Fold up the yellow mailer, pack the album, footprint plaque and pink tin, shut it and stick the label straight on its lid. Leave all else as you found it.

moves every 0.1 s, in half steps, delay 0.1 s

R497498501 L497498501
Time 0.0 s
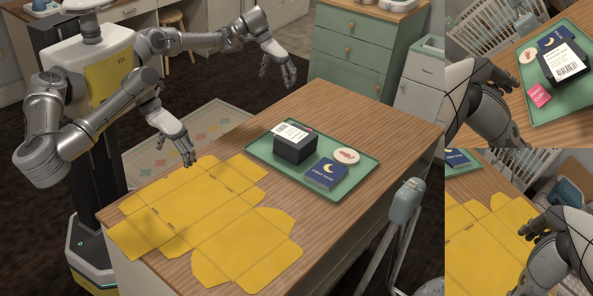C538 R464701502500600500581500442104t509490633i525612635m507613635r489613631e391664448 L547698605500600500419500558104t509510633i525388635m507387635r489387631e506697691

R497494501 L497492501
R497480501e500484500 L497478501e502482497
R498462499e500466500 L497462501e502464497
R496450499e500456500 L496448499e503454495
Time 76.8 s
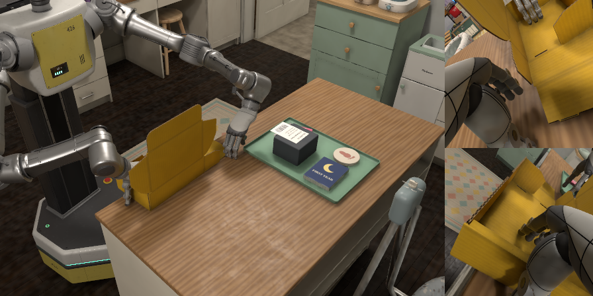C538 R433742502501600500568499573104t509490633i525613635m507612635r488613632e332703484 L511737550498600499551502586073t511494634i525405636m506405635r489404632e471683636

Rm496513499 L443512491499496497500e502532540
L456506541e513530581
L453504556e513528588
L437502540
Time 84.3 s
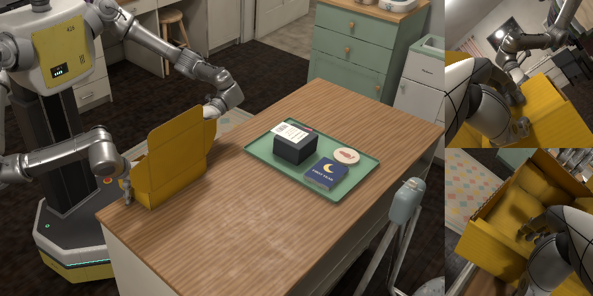C538 R433742502501600500568499573104t509490633i525613635m506612635r488613632e332703484 L468722544458578454553562557018t517459629i524427633m506422633r489415632e465706655

L509516494505500496500t495529506i501487503
Rm497509500 L509518494505500496500t497518505i501496502m500500501r500503500
L507514497502500497500t500497500i500503500m500501500r500506500
Rm498503501 L509510501502500497500t502479496i499511498m500505499
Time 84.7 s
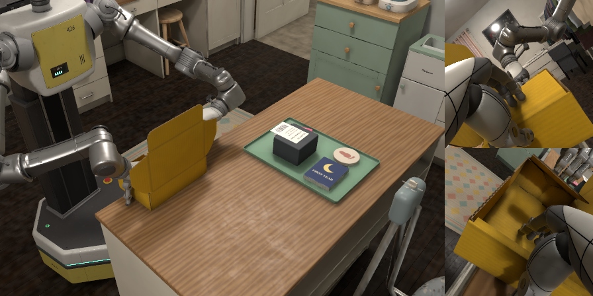C538 R434742502501600500568500573104t509490633i525613635m505618634r488613632e332703485 L469725543460581457555559559045t513480634i525419636m507420635r489418632e465705653

Rm499499502 L509512504t503472492i498515496m500508498
Rm499497503 L508510503t502475492i498515496m500508498
Ri499499500m499495503 L503506502501500498500t500489497i499510498r500504500
Rm500494503 Lt498500501i500504500m500500501r500505500
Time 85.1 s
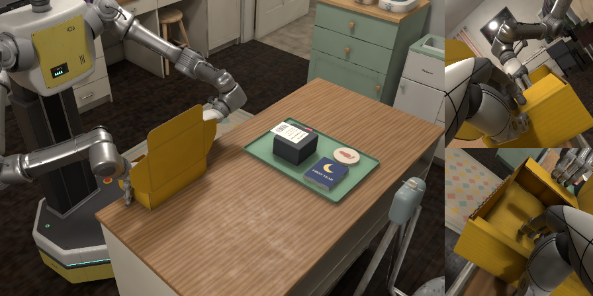C538 R434742502501600500569499573104t509490633i525613635m505620634r488613632e332703485 L471727543461582458556558560011t518456629i524429634m507427633r489424632e465705652

Rm500493503 Lt498505502i500502500r500505500
Rm500492503 L500502500t498508502i501500500m500498501
Rm500491503 Lt498507502
Rm500490504 L500506500501500498500t498504501
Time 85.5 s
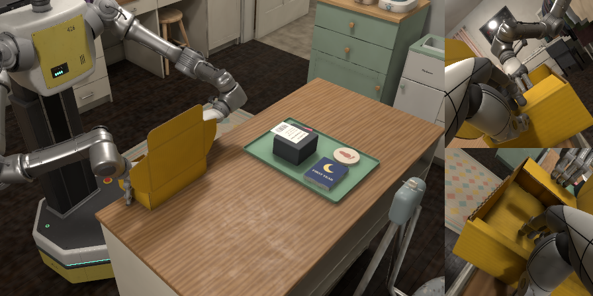C538 R434742502501600500569499573104t509490633i524612635m505619634r488613632e332703485 L471727543461582458556557560016t517460631i524429634m507427634r489429632e466705653

Rm501489504 L502512501505500496500
Rm501488504 L502512501506500494500t499500500i500501500
Rm501487504 Lt499500500
Rm501486504 L500506500t499500500r500502499
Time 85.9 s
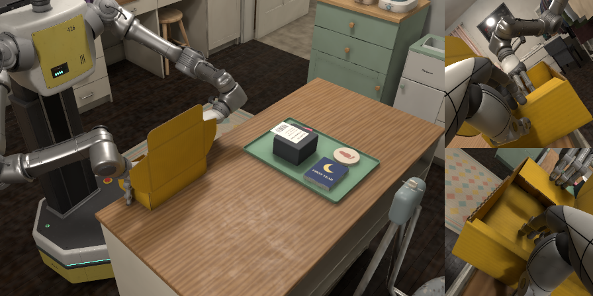C538 R434742503501600500569499572104t509490633i524612635m506618634r488613632e332703485 L471728543463584460557555561022t516464632i525428635m507425635r489429632e466704652

R500500500500500500500m501485504 L500500500500500500500t499500500
Rm501484503 Lt499500500
Rt500499500m501488501 Lt499500500r500501500
Rm500493500 Lt499499500m500501500
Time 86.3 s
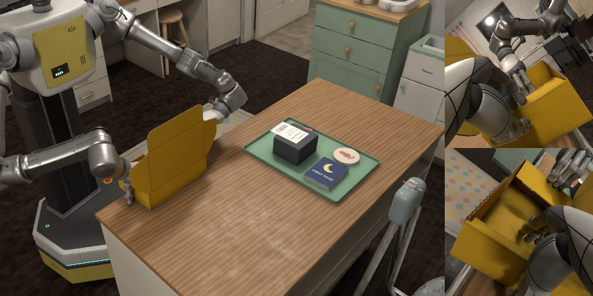C538 R435741503503600502569496572104t509490633i524612635m507608637r488613632e332704485 L472728543463584460557554561022t516464633i525428635m507425635r489430631e466704652

Rm500495500 Lt499499500
Rm500497500 Lt499499500
Rm500498500 Lt499500500
R496512499496500507500t500501500m500499500 L501510503t499500500
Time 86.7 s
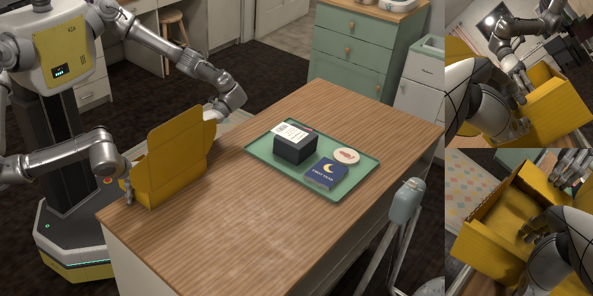C538 R434741503502600501569498572104t509489633i524612635m507608636r488613632e332703485 L472728543463584460557554561021t516464633i525428635m507426635r489430631e466704652

R494522498491500513500m501500500 L502518504504498498500t499500500r500501500
R493524500491500513500m500500501 L502518501510498492500t499500500
R493526500m501499502 L503518495516498484500t499499500i499503500m500502500r500501500
R494526498m501499502 L502518489520498480500t499499500
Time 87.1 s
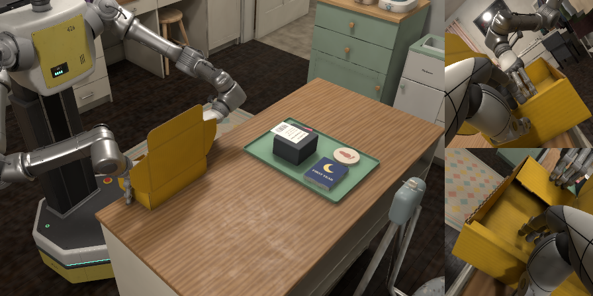C538 R434741503500600498569502572104t509490633i524612635m505610634r488613632e333702484 L472729543468588464560548564022t516464633i525427635m507425635r489429631e467702652

Rm502500502 L503518488522498478500t499499500
Rm502500503 L505518489522498478500t499500500
L507516490520498477500t499507501i500503500m500503500r499499500
L508514491515498474500
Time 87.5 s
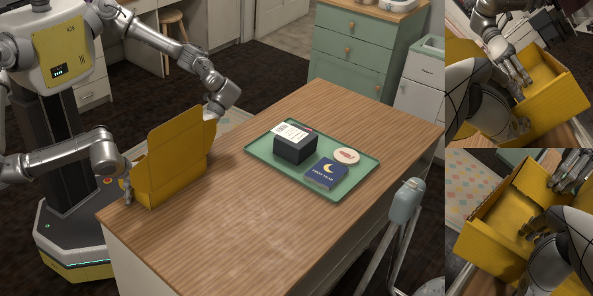C538 R434742502500600499569501572104t509490633i524612635m507612634r488613632e333703484 L472731541481595475565531570021t516463633i525426635m507426635r489428632e469698649

L509510489507496468500t499506501m499503500
Rm501500503 L511510488501496467500i500504500m499504501
L509510487499496466500m499504500
L509510487499496466500i500505499
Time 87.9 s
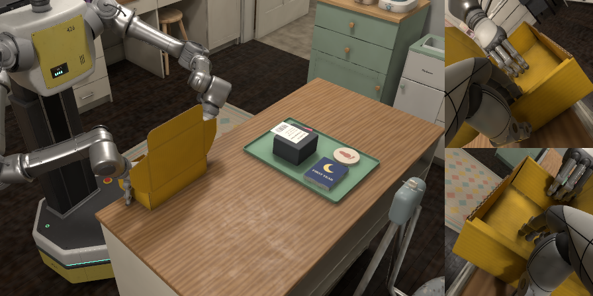C538 R434742502501600499569500572104t509490633i524612635m507612635r488613632e332703484 L474733538503598480568513572027t515470634i525426636m506427636r488427632e470695648

L509510487498496467500m500503499
Rm500501503 L506512492491496467500i499504499
L499518497481498468500
Rm500501503 L496522502474500471500
